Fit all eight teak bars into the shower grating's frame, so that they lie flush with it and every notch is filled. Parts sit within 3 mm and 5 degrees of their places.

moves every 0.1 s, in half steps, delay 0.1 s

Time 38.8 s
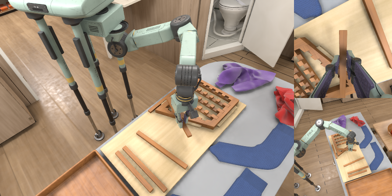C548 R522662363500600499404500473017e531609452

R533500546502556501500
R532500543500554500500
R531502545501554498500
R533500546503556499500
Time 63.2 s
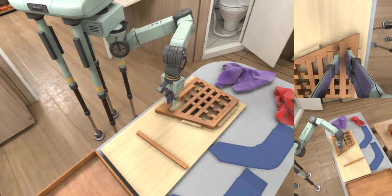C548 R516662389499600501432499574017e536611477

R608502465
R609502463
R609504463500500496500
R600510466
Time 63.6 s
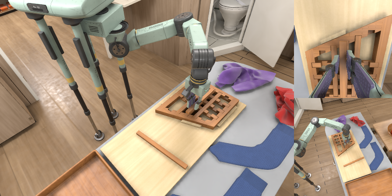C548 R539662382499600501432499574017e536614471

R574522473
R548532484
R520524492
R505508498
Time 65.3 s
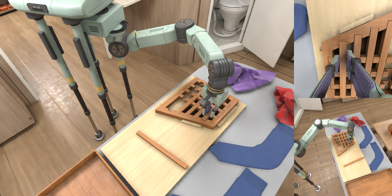C548 R553669376501600501432499574017e536618464

hold
hold
hold
R500500500500500500511
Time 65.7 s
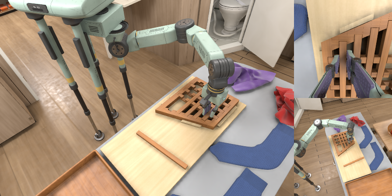C548 R554669377500600500432500574017e537619465

hold
hold
hold
R496486498500502500500
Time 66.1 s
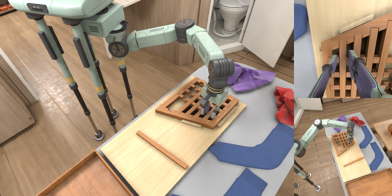C548 R554669377500600500432500574028e537619465

R489462495500506500500
R466456487500520500500
R434470475500540500500
R411488463500554500500
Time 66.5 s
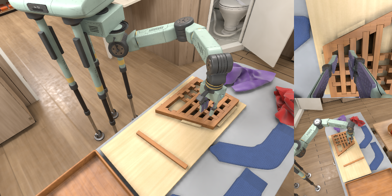C548 R549663375500600500440500580028e536616463

R403498462500560500500
R404500464500560500500
R406500463500558500500
R405500462501558503500
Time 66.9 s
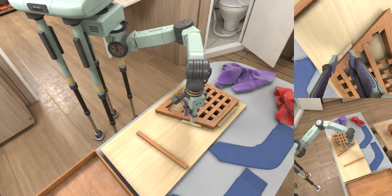C548 R528662367501600500480500598028e534616457

R405500462501558503500
R408500464500558500500
R405500462500558500500
R406500463499556502500
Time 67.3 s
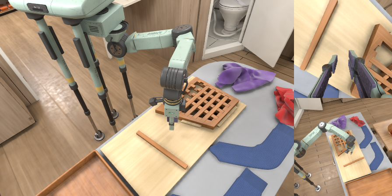C548 R508662359501600500523500597028e531616446

R406500463499558502500
R417504469499552502500
R434508475500540500500
R457510483500526500500
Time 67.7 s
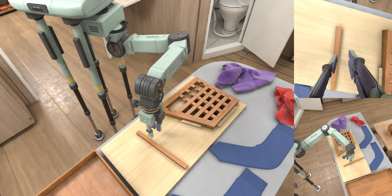C548 R489662351500600500559500581028e525617434

R481506493
R496502498499502502500
hold
hold
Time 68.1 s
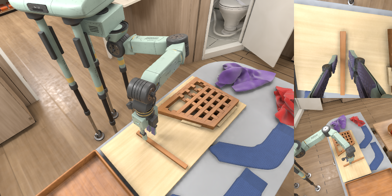C548 R486663350500600500566500575028e523618430

R500520500
R500542500
R501550498
R498542499
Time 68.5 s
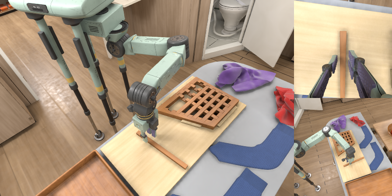C548 R486669350500600500565500576028e524620431

R500524500
R500510500
hold
hold
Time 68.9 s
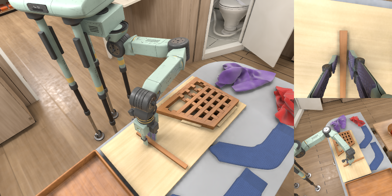C548 R485674350500600500565500576028e525623431

R500500500500500500472
hold
hold
hold
hold
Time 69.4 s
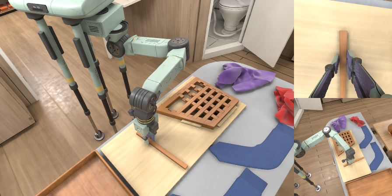C548 R485674350500600500566500576018e525623431

hold
hold
hold
hold
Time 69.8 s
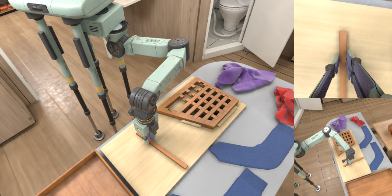C548 R485674350500600500565500576017e525623431

hold
R505470507500496500500e502492505
R512444515500488500500
R529440535498468499500
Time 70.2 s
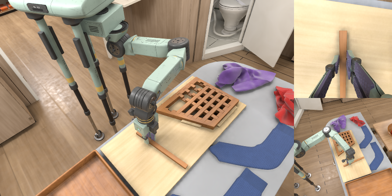C548 R486672350500600500565500576017e525622431

R546456555500450500500
R553476568500442500500
R551490567502442501500
R553498568503440499500
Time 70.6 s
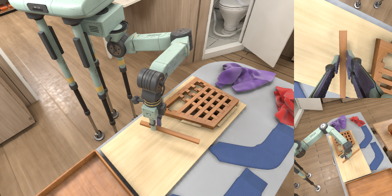C548 R494662361500600499538501593017e530617443

R554500566503440499500
R552500565500442500500
R552500565500442500500
R551500567502442501500
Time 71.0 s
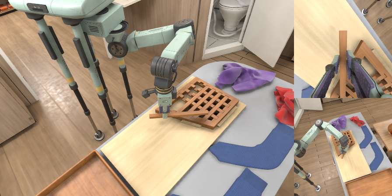C548 R505662375500600499494501600017e535615460

R553500568502440501500
R554504566501442498500
R552508565501444498500
R540520550502456501500
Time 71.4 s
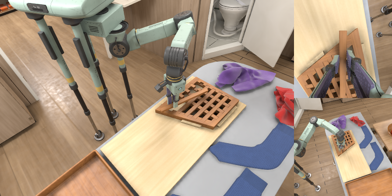C548 R517662389501600500452501588017e536613477

R527528532502470501500
R512522515501484498500
hold
R500500500
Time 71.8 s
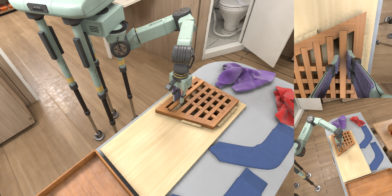C548 R523666397501600500432500573017e536614486

hold
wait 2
R498502499
R499508502502500501500
R499510502
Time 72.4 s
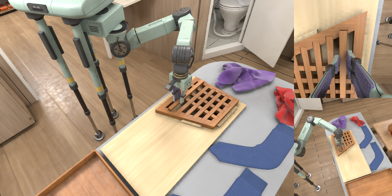C548 R523667397501600500432501573017e536614486

R499506502
R497502501
R499502497
R500504496499500502500
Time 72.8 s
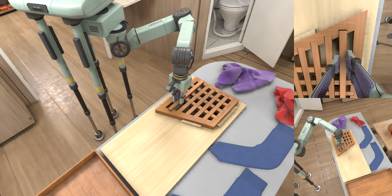C548 R523668397501600501432500573017e536615486

R499504497
R497502501
R499502502
R502504501499500502500
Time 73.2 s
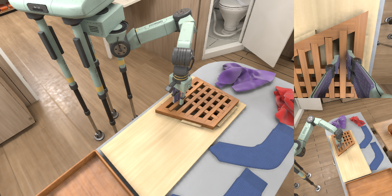C548 R522669397500600500432500573017e536615486

hold
hold
hold
R500500500500500500511
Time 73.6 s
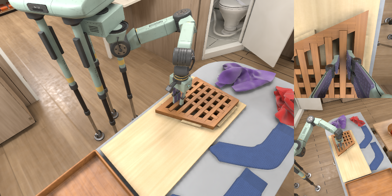C548 R523669397499600500432499573017e537616486

hold
hold
hold
R500492500500500500540
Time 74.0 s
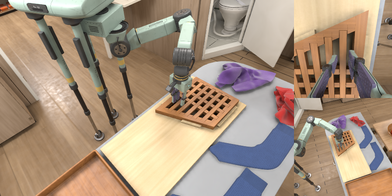C548 R523669397499600500432499573028e537616486

R500472500500500500540
R498450499500500500540
R496430495500500500537
R490418493
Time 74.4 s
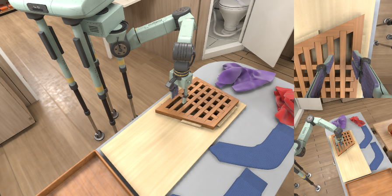C548 R522662397499600500432499573051e536613486

R483416485
R479426480
R477442479
R483464485
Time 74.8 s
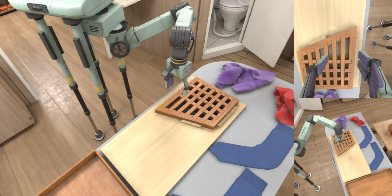C548 R519645393499600500432500573075e533605481

R491484491
hold
R500500500
hold
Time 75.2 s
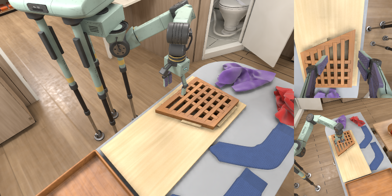C548 R517642392499600500432499573075e532602478

hold
hold
hold
hold
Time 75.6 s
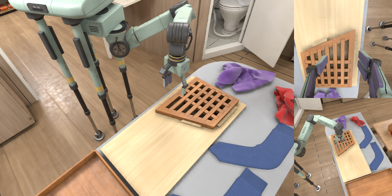C548 R517642392499600500432499573075e532602479

hold
hold
hold
hold
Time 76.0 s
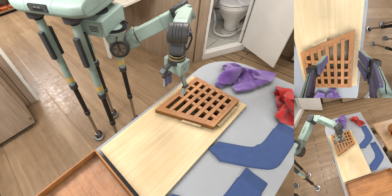C548 R517642392499600500432499573075e532602479

done
